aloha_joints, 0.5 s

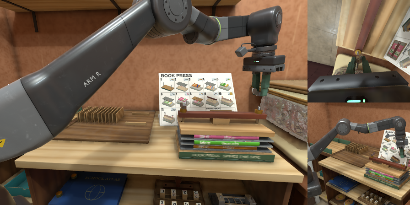R joints 23 64 16 -2 94 16, 724 -364 1021, 9 -7 -99, 63 77 0, 19. Torso joints 412. Base. Camera 73 -326 1118, 83 51 -24, 52 -85 0
[0.405, 1.110, 0.282, -0.034, 1.639, 0.279, 0.17, 0.412, 0.000, 0.000, 0.000]

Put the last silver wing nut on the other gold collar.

[0.412, 1.116, 0.354, -0.036, 1.542, 0.284, 0.00, 0.412, 0.000, 0.000, 0.000]
